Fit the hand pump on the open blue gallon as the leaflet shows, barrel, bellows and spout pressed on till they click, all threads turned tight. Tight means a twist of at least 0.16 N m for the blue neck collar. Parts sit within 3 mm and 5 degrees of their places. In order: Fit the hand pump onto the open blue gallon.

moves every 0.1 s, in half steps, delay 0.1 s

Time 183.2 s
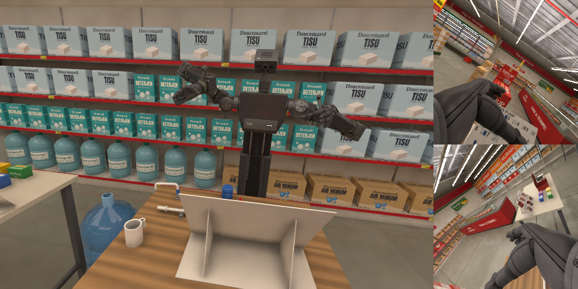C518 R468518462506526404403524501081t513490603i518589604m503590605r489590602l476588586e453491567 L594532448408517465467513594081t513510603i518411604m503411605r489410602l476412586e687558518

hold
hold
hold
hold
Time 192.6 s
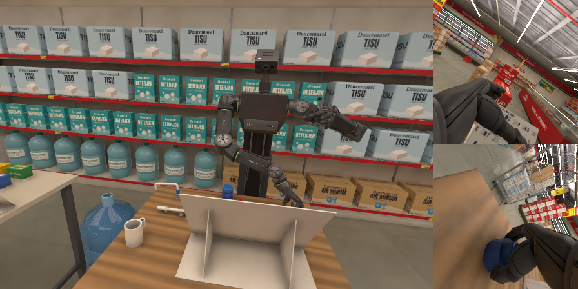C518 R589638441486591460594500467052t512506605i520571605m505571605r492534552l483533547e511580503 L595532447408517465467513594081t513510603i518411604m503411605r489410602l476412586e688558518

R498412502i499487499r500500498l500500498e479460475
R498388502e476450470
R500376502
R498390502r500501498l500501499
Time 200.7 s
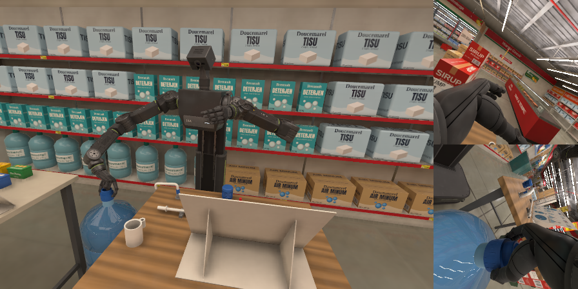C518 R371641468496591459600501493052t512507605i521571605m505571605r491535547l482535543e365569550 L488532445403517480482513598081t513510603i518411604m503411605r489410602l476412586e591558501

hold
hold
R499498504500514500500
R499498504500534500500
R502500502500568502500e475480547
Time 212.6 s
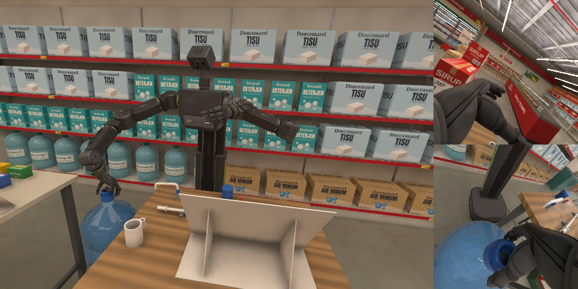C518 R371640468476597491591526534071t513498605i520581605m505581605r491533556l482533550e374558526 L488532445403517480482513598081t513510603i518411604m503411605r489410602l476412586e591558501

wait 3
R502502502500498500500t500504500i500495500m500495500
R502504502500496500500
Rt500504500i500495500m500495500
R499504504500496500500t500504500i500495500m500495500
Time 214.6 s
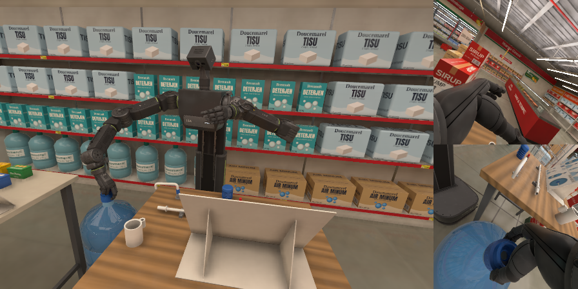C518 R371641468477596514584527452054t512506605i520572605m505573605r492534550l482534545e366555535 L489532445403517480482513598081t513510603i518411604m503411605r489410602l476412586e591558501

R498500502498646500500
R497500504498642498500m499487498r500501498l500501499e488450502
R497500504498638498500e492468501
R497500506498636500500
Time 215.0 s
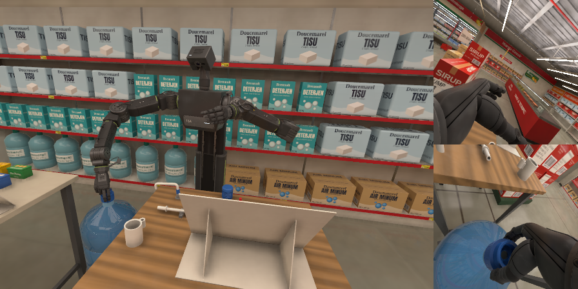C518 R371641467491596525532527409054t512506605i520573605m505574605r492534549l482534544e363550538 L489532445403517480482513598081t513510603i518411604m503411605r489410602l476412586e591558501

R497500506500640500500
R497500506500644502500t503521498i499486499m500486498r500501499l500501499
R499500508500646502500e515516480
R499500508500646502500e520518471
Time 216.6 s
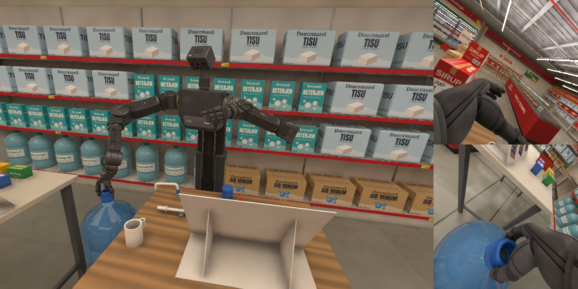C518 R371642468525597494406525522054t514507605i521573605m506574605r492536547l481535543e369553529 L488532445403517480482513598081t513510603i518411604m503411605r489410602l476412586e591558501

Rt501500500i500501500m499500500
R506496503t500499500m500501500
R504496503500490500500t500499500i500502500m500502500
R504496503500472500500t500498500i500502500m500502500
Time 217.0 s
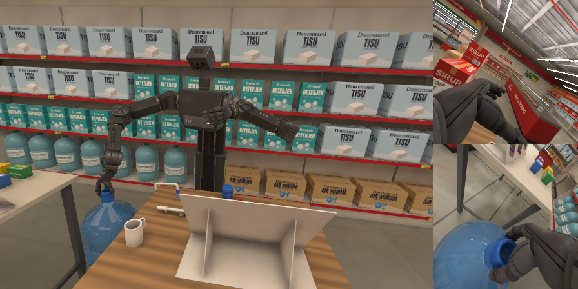C518 R371641468525597494406526523058t514505605i521576605m506576605r492536547l481535543e369553529 L488532445403517480482513598081t513510603i518411604m503411605r489410602l476412586e591558501

R502496500500438500500t500495500i500504500m500503500
R500496500500408500500t499494500i499505500m500505500r500500503l500499501e481482519
R500496500500382500500t499495500r500499503l501498504
R502496500500368500500i499501500m500501500r500498506l501497504
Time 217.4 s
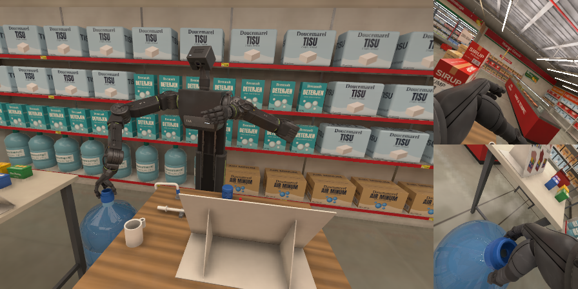C518 R371641468525597505405526481069t513499605i520581605m506581605r492536549l482534544e367551532 L489532445403517480482513598081t513510603i518411604m503411605r489410602l476412586e591558501

R502496500500362500500r500499504l501499505e475480533
R502498500500358500500
R502498500500356500500r500500502e485480518
R504498501498356500500l500500502
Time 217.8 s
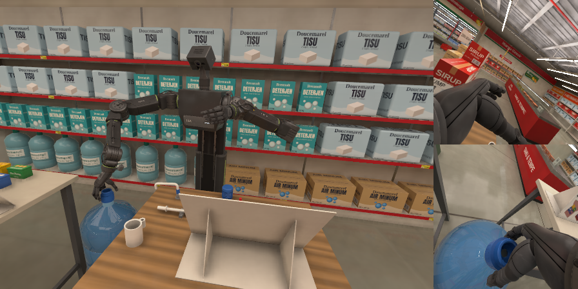C518 R371641468514596523446527420070t513498605i520581605m506581605r492535553l482533548e363548537 L488532445403517480482513598081t513510603i518411604m503411605r489410602l476412586e591558501

R502498500498358500500r500500502
R502496500498360500500r500500501
R502496500498360500500
R502496500496358497500r500499501
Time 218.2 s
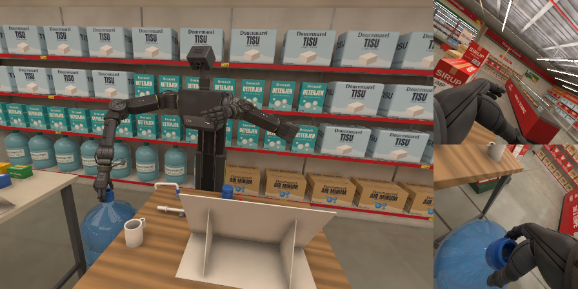C518 R371641468494596527518528406070t513498605i520581605m506581605r492534555l482533550e362548538 L488532445403517480482513598081t513510603i518411604m503411605r489410602l476412586e591558501

R504498501499356496500
R506498503499354496500
R505498505499354496500e536536459
R505498505498356498500
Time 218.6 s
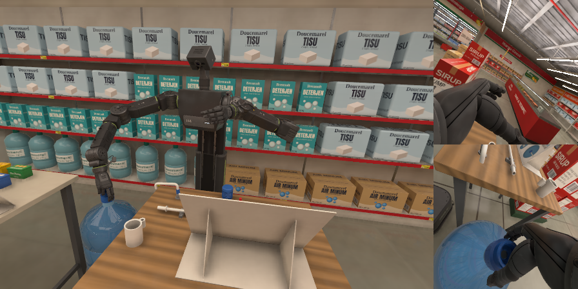C518 R371641468478596515581527448070t513498605i520581605m506581605r492534556l482533550e366556536 L488532445404517480482513598081t513510603i518411604m503411605r489410602l476412586e591558501

R503498505498360498500
R501498504498368498500
R501498504500394500500
R501498504500422500500e532502462
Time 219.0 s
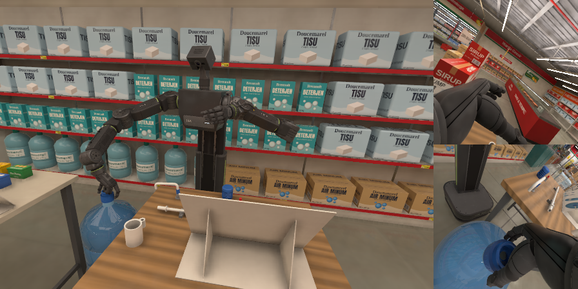C518 R371641468475597497596525508070t513498605i520581605m506581605r492534556l482533550e371558530 L488532445404517480482513598081t513510603i518411604m503411605r489410602l476412586e591558501

R499498504500454502500
hold
hold
hold
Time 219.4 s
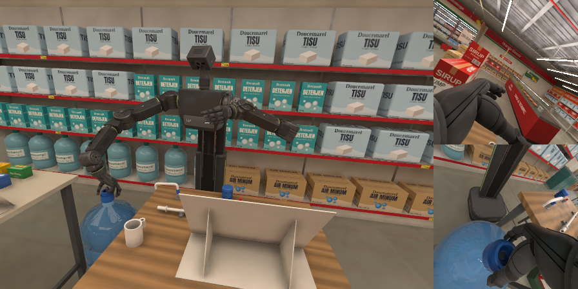C518 R371641468476597491591526533070t513498605i520581605m506581605r492534556l482533550e374558525 L488532445403517480482513598081t513510603i518411604m503411605r489410602l476412586e591558501

hold
R500502502500498500500t499501499i500496500m500497500
R502504502500496500500t499504499i500494500m500495500
R502506502500494500500t500504500i500493500m500495500
Rt500506500i500493500m500495500
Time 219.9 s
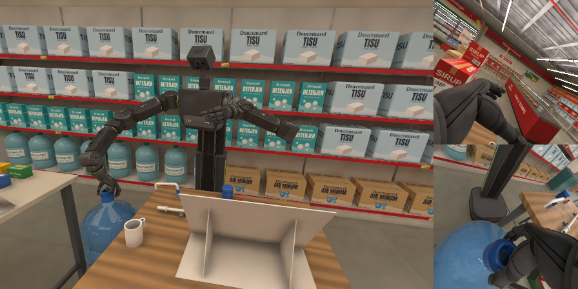C518 R371641468476597490590526534063t512501604i520576605m506577605r492534556l482533550e375559525 L488532445403517480482513598081t513510603i518411604m503411605r489410602l476412586e591558501

Rt500506500i500493500m500495500
Rt500501500i500498500m500495500
Rm500495500
R500500502500502500500t500507501i500496501m500498500
R500500502500514500500t501517499i499492500m499495499r500500498l500500498
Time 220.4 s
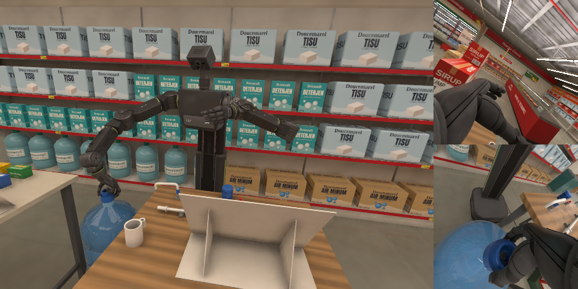C518 R371642468476597490590526536057t513502604i520572605m506572605r492534556l482533550e375559525 L489532445403517480482513598081t513510603i518411604m503411605r489410602l476412586e591558501

R500500502500534500500t501526498i499488500m499491499
R500500502500568500500t502526497i499487499m499490498r500500497l501500498
R500500500500600500500m500489498l501500498
R500500500500626500500i499487499r500500498e457486548
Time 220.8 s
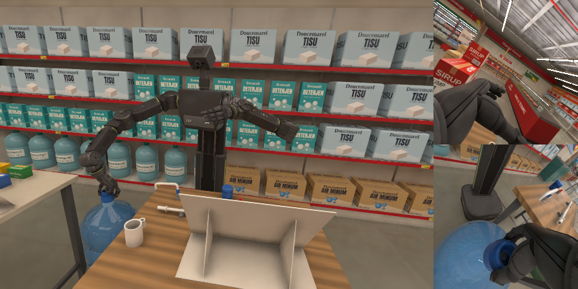C518 R371642468474597498596526507054t511505604i520572605m505572605r492533553l483533548e372559528 L488532445403517480482513598081t513510603i518411604m503411605r489410602l476412586e591558501

R498500500500642500500r500500498l500500498
R498500500500652500500r500500498l500500498
R498500500498654500500e461464543
R498500502498648500500t505525497r500500498l500500498
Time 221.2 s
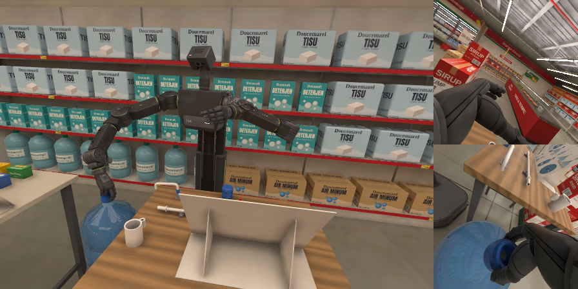C518 R371642467480596518572527436055t511505604i520572605m505572605r492533551l482533545e365555536 L489532445403517480482513598081t513510603i518411604m503411605r489410602l476412586e591558501

R497500504498642500500
R497500504498638500500
R497500506498636500500t505524497i498486499r499501498l500501499
R499500506498638500500
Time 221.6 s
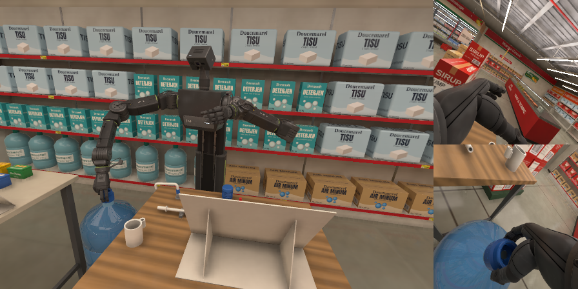C518 R371642467498596526506526404054t512506604i520573605m505573605r492533549l482533544e363548537 L488532445403517480482513598081t513510603i518411604m503411605r489410602l476412586e591558501

R499500506500642500500
R499500506500646502500
R499500506500646502500
R501500508500632502500t504522498i499483499m500486499r500501499l500501499e520518473
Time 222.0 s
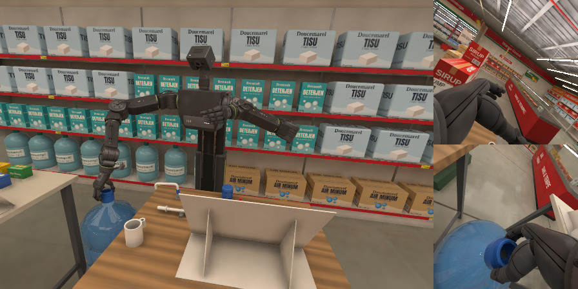C518 R371642468518596519435526428054t513507605i520574605m505574605r491534548l482534543e363549536 L488532445404517480482513598081t513510603i518411604m503411605r489410602l476412586e591558501

R501500506500608502500
R503500507502584502500
R503500507502566500500
R503500507502558500500
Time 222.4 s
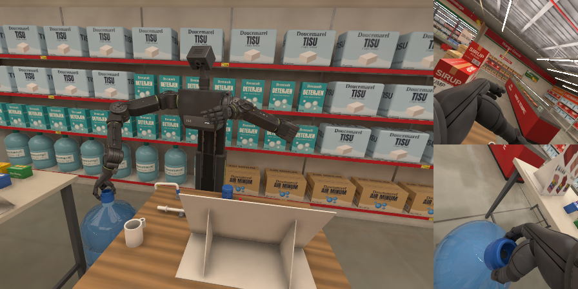C518 R371642467524597508409525467054t510507605i521573605m506574605r491535547l482535543e365550533 L488532445404517480482513598081t513510603i518411604m503411605r489410602l476412586e591558501

R503500507502554500500
R503500507502554500500t508522497m499486498r500501500
R503500508502554498500
R503500510502552498500e515508482
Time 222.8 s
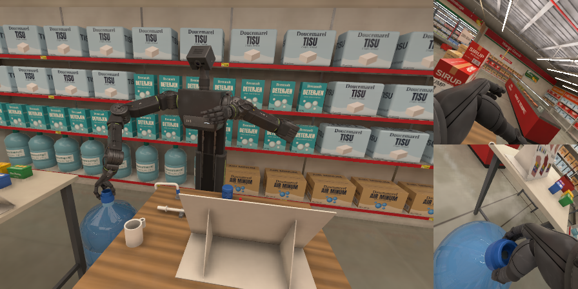C518 R371642467525597501403525494053t510507605i522572605m507575605r492535547l482535542e367552531 L488533445404517480482513598081t513510603i518411604m503411605r489410602l476412586e591558501

R504500513502548498500e515506482
R504500513502540498500t510522497i495486498m496484497
R504500513502528498500
Rt503522497i495488499m496486498
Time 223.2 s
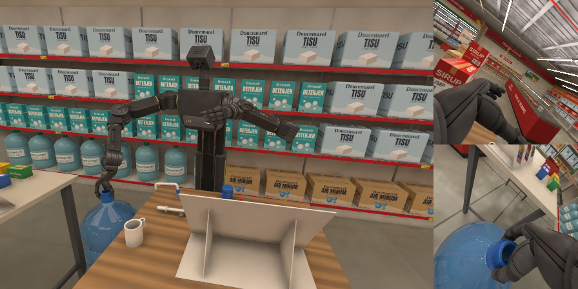C518 R371642466525597494405526516052t513508605i524570605m509575605r492536547l482535543e369553529 L488533445404517480482513598081t513510603i518411604m503411605r489410602l476412586e592558501

hold
Rt499522496i495489499m499487498
hold
Rt500518498i496491499m499489499
Rt500507500i498497500m499496500
Rt500499500i500501500m499500500
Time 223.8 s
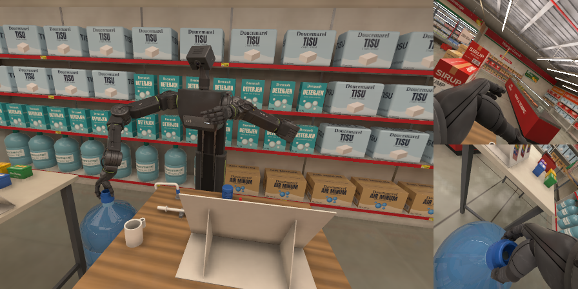C518 R371642466525597494405526520053t512508605i524571605m507576605r492536547l482535543e370553529 L488533445404517480482513598081t513510603i518411604m503411605r489410602l476412586e592558501

R504498513t500499500m499501500
R503496510t500498500i499501500m500501500
R501488504t499498500i499500500m500502500
R502478502t499494500i498504500m500505500r500500501l500500501
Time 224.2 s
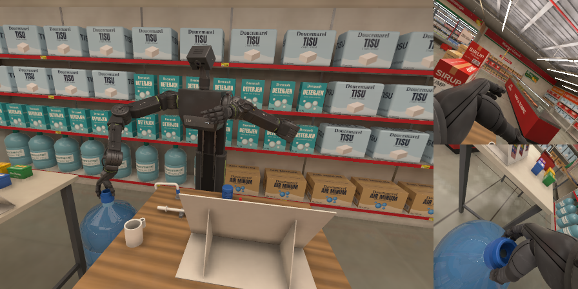C518 R371642468525597494406526521058t513505605i526575605m507577605r492536547l482535542e369553529 L488532446403517480482513598081t513510603i518411604m503411605r489410602l476412586e592558501

R502454500t500489500i498510500m499510500r500500503l501498502e492466497
R500432502t500487499i496513499m499511500r500499503l500498504e486446502
R500428502i496508500r500498505l500499503e488440498
R499438504i497504500m499502500r500499503l500500502e490446501
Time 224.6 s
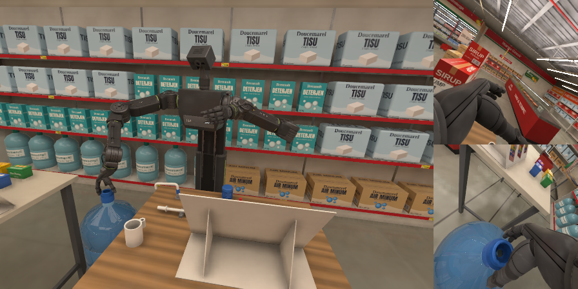C518 R371634468525597494406526522081t512493604i522587605m506588605r492535550l482533545e367546529 L488532445403517480482513598081t513510603i518411604m503411605r489410602l476412586e591558501

R500458502r500501503l501500504e496462497
Rr500500502
hold
Rl500500501
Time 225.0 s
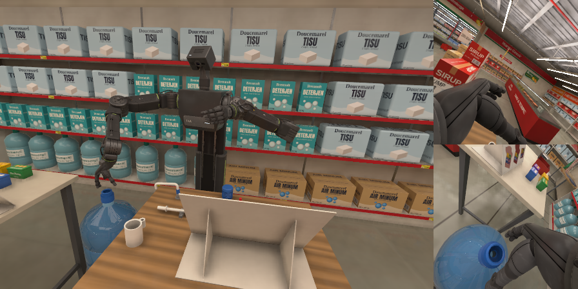C518 R371628468525597494406526522081t512491604i520588604m505588605r492535554l482533549e367541529 L488532445403517480482513598081t513510603i518411604m503411605r489410602l476412586e591558501

Rr500499501
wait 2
Lr500506501l500501500
Li501500500m501500500r500528499l501515506
Li502500500m502500500r501552479l504541500
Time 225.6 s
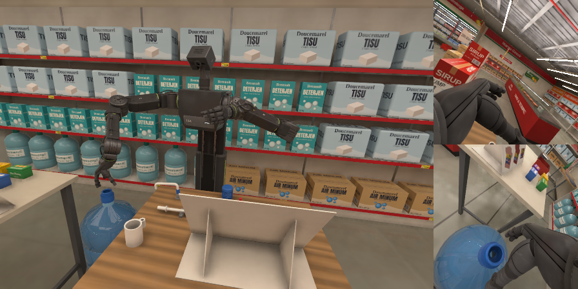C518 R371628468525597494406526522081t512491604i520588604m505588605r492534555l482533550e367541529 L488532445403517480482513598081t513510603i518411604m503411605r489413603l477413586e591558501

Lr502548457l506553479
Lr500528459l504538462
Lr500505475l501515465
Lr501500493l500500483
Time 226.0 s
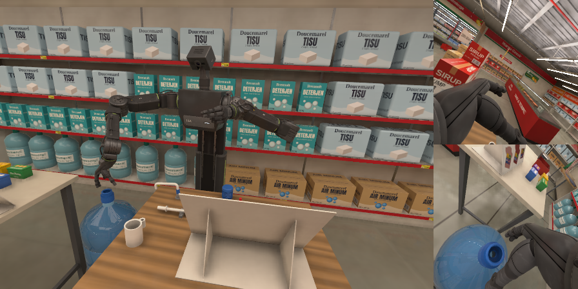C518 R371628468525597494406526522081t512491604i520588604m505588605r492534555l482533550e367541529 L488532445403517480482513598081t513510603i520411604m505411605r491467562l482468562e591558501

Ll500500494
R504494501500498502500t500504501i500492501m500495500 L504504503501500496500t500495501i500508501m500505500r501500497l501500497
R512482498497490504500t500510501i500487501m500489500 L508518499504502488500t500490501i500513501m500511500
R527464494493478507500t500512501i500486501m500488500 L517540492510506475500t500489501i500514501m500512500
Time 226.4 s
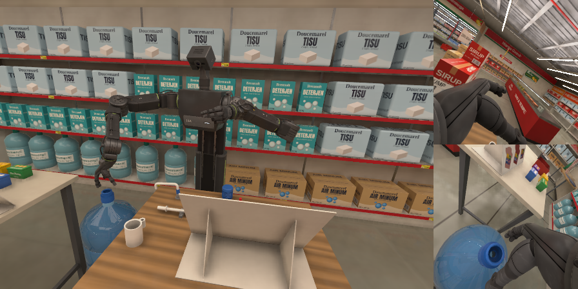C518 R372627468525597494405525520075t512495605i520581606m505584605r492534555l482533550e367541529 L489533445404519480483513598076t513506604i520419605m505415605r492466556l482467550e592557501

R546444487486462510500t500512500i500489500m500488500 L528568486514512458500t500487500i500511500m500512500
R568430480480450513500t500509500i500490500m500488500 L537592479518514444500t500488500i500511500m500512500
R585428474476442515500t500509500i500497500m500495500 L546606476520516434500t500488500i500509500m500512500
R596434468474438512500t500504500i500496500m500495500 L550612473520516430500t500490500i500504500m500505500r500500499
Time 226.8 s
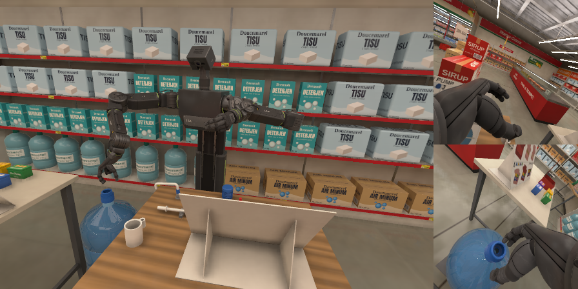C518 R381617464520598491402519495049t512508605i520568606m505569605r492534555l482533550e365535530 L494547442411545490492507599047t513491605i520433606m505431605r492466556l482467550e597542504

R604444465472434510500t500503500m500497500 L548616473521518428500t500499500
R611456462473434508500t500499500i500499500m500499500e517476478 L546618476519518426500t500501500i500502500m500501500
R617470461471434506500t500506499i499497499m500497499e522486471 L542620478517520424500t501485497i500510498m500510498r500500499l500500499
R621482459471436504500t500500499i500500499m500499500e528496464 L539620479515520423500t500499500i500501500m500502500r500500501l500500501
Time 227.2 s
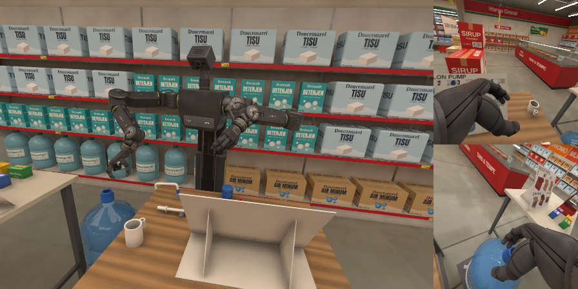C518 R395610459519597484408511462045t513510605i520567606m505568605r492534555l482533550e366533529 L501565438432573502501499600042t513488605i520435606m505433605r492466555l482467550e596544502

R627494458472440500500t500504500i500498500m500497500e532512460 L539622479513520423500t500493499i500503499m500504499r499500500l500499500
R628504456472440498500t500499500i500501500m500501500e534522459 L538622477511520423500t499506501i500495501m500497501r500500501l500500501e449552450
R625516458473440494500m500501500e534534461 L538624477507518422500e449536448
R619524459471438492500i500501500m500501500e531542468 L538622477505518422500e451520448
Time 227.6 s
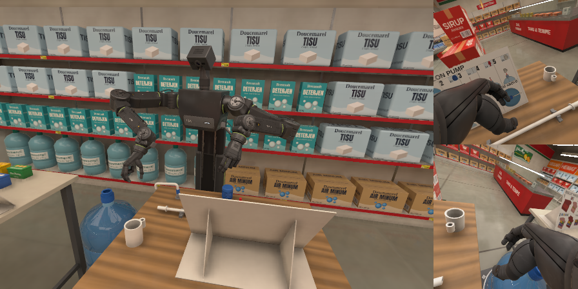C518 R418610450526594476430501429041t513513604i520566605m505566605r492534555l482533550e373534521 L510588434473595515510488599035t512484604i520436605m505436605r492466556l482467550e587556493

R606534463471436490500e526552477 L538622477503518424500t500502500i500499500e451508448
R589540469473440488500e518558486 L536620477501518425500e449504448
R568542478477446489500e513558496 L535616479498516429500e447504450
R549550483480452487500e508564503 L531616482496516433500e441500447
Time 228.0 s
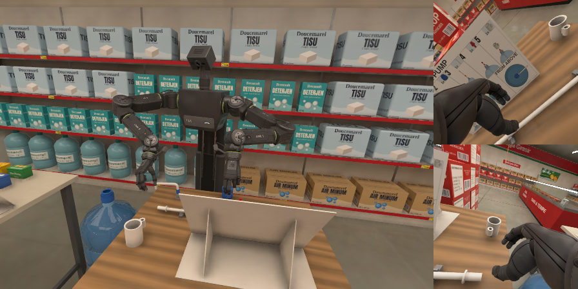C518 R433614444537589474454493412042t512512604i520566605m505567605r492534555l482533550e376540518 L516606431510598518514481597038t512486604i520435605m505436605r492466556l482467550e581556487

R539566485482452485500 L522618485494516432500e428492439
R528576490484454486500 L516608488493516436500e417484433
R515574496486462488500 L509584493494514447500e420480440
R504558501491474491500 L507554495493510463500e438484457
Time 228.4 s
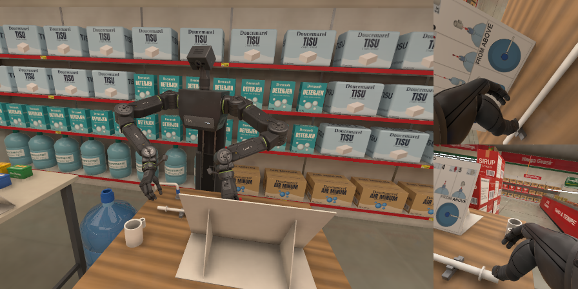C518 R441624441550583477478487403042t512512604i520566605m505567605r492534555l482533550e377550519 L521625428546588514514477596038t512486604i520435605m505436605r492466556l482467550e571556478

R497536504495486495500 L504526499e465490477
L502510500e480494487
R499504504 Le491498495
hold
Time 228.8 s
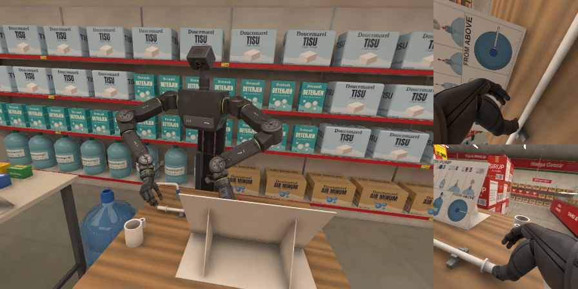C518 R441630442554581479486484402042t512512604i520566605m505567605r492534555l482533550e378559521 L522630427556582511515477596038t512486604i520435605m505436605r492466556l482467550e564553472

hold
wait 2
R498498502 L499498504
L499496506
hold
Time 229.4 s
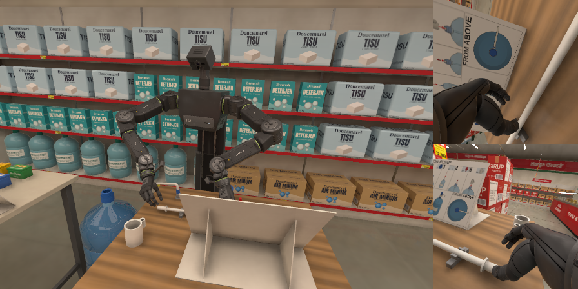C518 R441630442554581479486484402042t512512604i520566605m505567605r492534555l482533550e378559522 L522630427556582511515477596038t512486604i520435605m505436605r492466556l482467550e563553472

hold
hold
R501514504t500502500i500498500m500498500 L501514508t500498500i500502500m500502500e491498495
R503528508t500505500i500495500m500495500 L504532515t500495500i500505500m500505500e487498492
R506540511 L505542519i500505500m500505500e481496489
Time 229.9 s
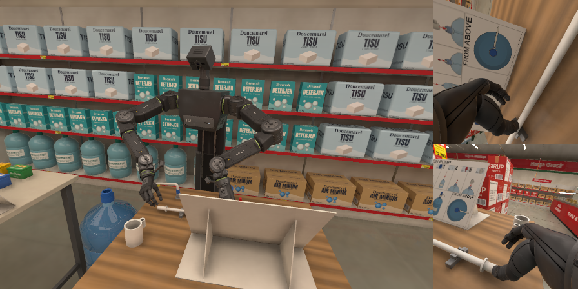C518 R441630442554581479486484402041t512512604i520566605m505566605r492534555l482533550e378560522 L522630428556582511515477596038t512486604i520435605m505436605r492466556l482467550e564553472

R506542511t500505500i500495500m500495500 L508542517t500495500i500505500m500505500e481496489
R505534509t500504500i500495500m500495500 L506536515t500496500i500505500m500505500
R503526507t500504500i500495500m500495500 L504526513t500496500i500505500m500505500
Rt500504500i500495500m500495500 L503516508t500496500i500506500m500505500
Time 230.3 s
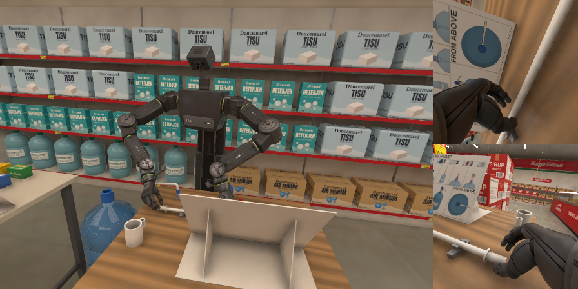C518 R442637443555581479486484402028t513518604i520559605m505559605r492534555l482533550e380566523 L523638431556582511515477596024t512480604i520443606m505443605r492466556l482467550e561553471

Rt500504500i500495500m500495500 L501506506t500496500i500506500m500505500
Rt500504500i500495500m500495500 Lt500496500i500506500m500505500
Rt500504500i500495500m500495500 Lt500496500i500506500m500505500
Rt500504500i500495500m500495500 Lt500496500i500506500m500505500
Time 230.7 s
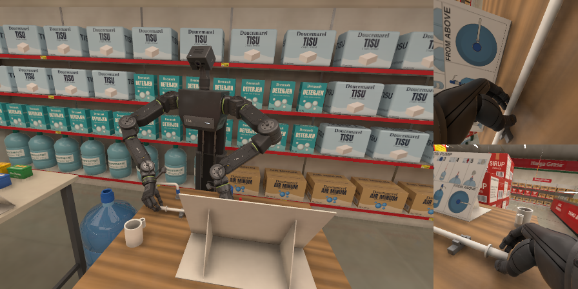C518 R442639443554581479486484402018t513523604i520553605m505553605r492534555l482533550e381567524 L524639431556582511515477596013t513475604i520450606m505449606r492466556l482467550e561553471

Rt500504500i500495500m500495500 Lt500495500i500506500m500506500
R499498504t500502500i500495500m500495500 Lt500499500i500502499m500501499
Ri500499500m500499500 Lt500495498i499504498m500503498r500500499l500500499
R499492504t500507498i499498499m500498499 L501494504t501490497i499505498m500505497r500500497l501500498
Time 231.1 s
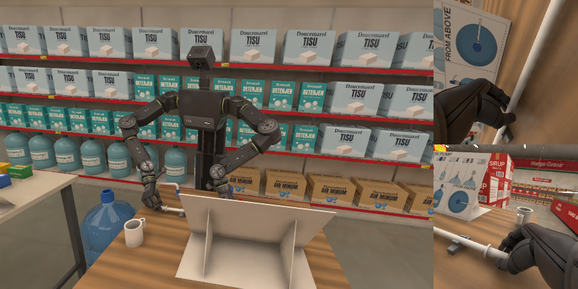C518 R442639443554581479486484402012t513524605i520549606m505549606r492534555l482533550e381567524 L523639431556582511515477596009t513474605i520453606m505451606r492466556l482467550e561553471

R502486502t501512496i499496498m500496497r500500498l500500498 L500486502t501487496i498507498m500506497
R500476502t501513496i499494498m500495497 L500476502l501500498
R500470502r500500497l501500498 L500468502i498507497m499507497r500500498l501500498e499478494
R500470502t501512497i499493498m499494498l501500498 L500468502i499507497r500500498e497470492
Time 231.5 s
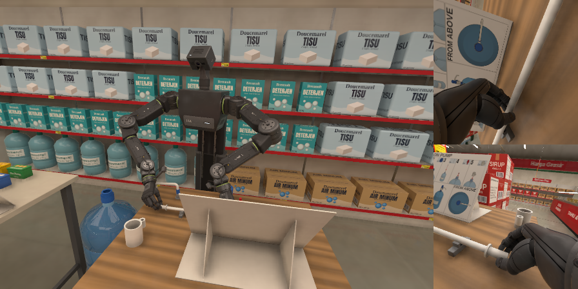C518 R442637443554581479486484402011t513526604i520549605m505549605r492534554l482533548e380566523 L524638431556582511515477596007t513472604i520453606m506452605r492466553l483467548e562553471

R500474502r500500498 L500472502r500500498l500500498e495472491
R500482502r500500498l500500498
Lr500500498l500500498
Rm500494497r500500498l500500498
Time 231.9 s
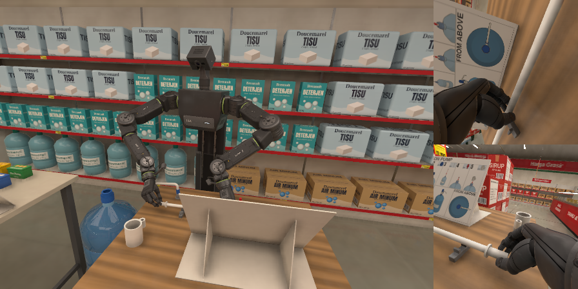C518 R442633443554581479486484402010t513526605i521549606m505549606r492533551l483533546e378562523 L524633431556582511515477596007t513473604i520454605m505452605r492466551l483467546e562548470

L500496502r499500498l500499498
hold
Rr500501498l500501499
R499492504 L500492502m500506498r500499499l500499499
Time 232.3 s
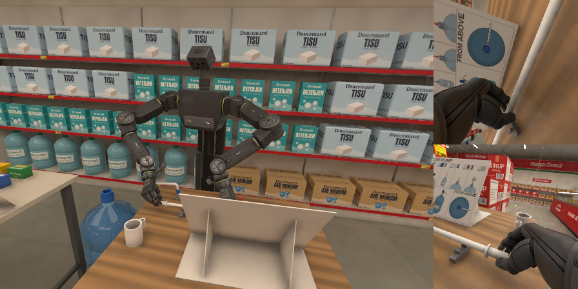C518 R442632443554581479486484402010t513526605i521549606m505548605r492533549l482533545e378562523 L524633431556582511515477596007t513473604i520454605m505452605r492466549l482466544e562548470

R497480504 L497480504e497484495
R489456504500500502500 L489464504500500502500e497472493
R475428506499500506500 L475446508499500506500e495460491
R458404512501500510500r499501499l500501499 L458434512501500510500r500499499l500499499e488450488
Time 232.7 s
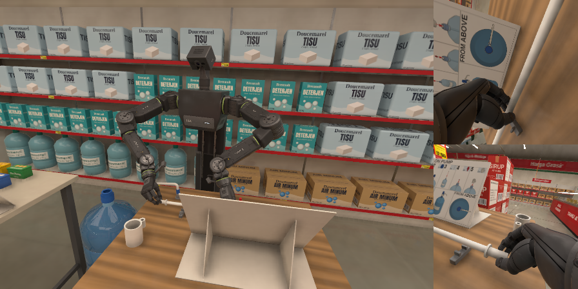C518 R441629443554581479486484402010t513526605i521549606m505548605r492534548l482534544e376557523 L523630431556582510515478596007t513473604i520454605m506452606r492466548l482466543e562544469

R443388516500498516500 L439428515500500516500e484448487
R430380520501498518500e475406504 L426430520501498518500e472442484
R424376521501500522500e470350524 L418434522501498520500e468448483
R422376523501500522500e480340529 L414438524501500522500e464452487
